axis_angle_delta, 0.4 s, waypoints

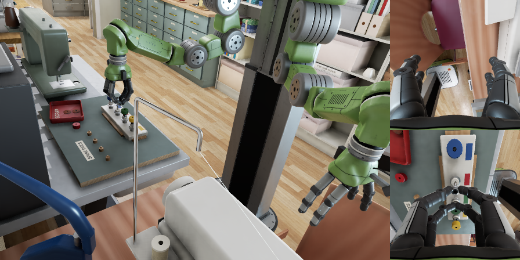R 468 -273 114, 0 0 -100, -100 2 0, 8, tips 19 -11 146, 18 13 146, -18 6 144, -18 -5 144. L 333 526 181, 0 0 -100, 96 -28 0, 126, tips 18 74 147, 18 -74 147, -18 -74 147, -18 74 147. Base. Camera 904 659 625, -58 -63 -52, -78 61 12

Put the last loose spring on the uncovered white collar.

right position: -0.1 0.0 -1.0; rotation: -0.25 -0.89 -0.37 0.1; gripper: 0.0; thumb: 0.0 1.0 -0.4; index: 0.0 -1.5 -0.6; middle: 0.0 -0.9 -0.4; ring: 0.0 1.0 -0.4
left position: 0.0 0.0 0.0
base: 0.0 0.0 0.0
